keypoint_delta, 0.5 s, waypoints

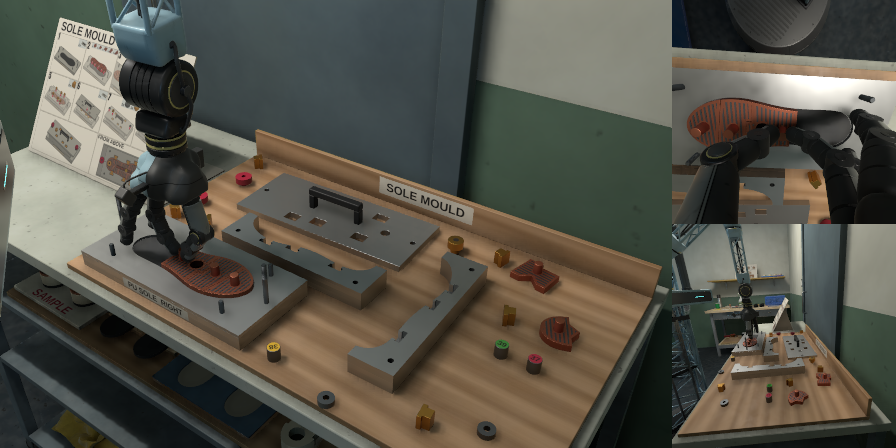R -256 655 933, -2 100 -1, -81 -1 59, 7, tips 0 -18 175, 30 94 176, 0 12 177, -30 95 176. Base. Camera 729, 0 55 84, 100 0 0

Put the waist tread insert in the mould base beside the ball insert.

R500490500508501493491501505t500493500i500502499m500506500r500502499 B500500500
